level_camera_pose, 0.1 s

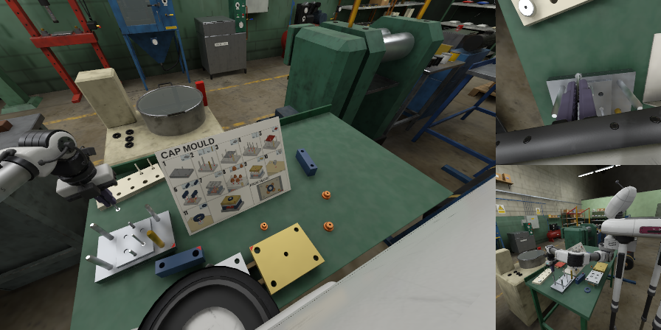R -422 469 288, -1 100 0, 85 1 53, 5. Base. Head -26 47. Camera 606, 0 73 68, 100 0 0
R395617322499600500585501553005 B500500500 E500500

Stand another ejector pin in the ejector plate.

R401616309500600500585500553000
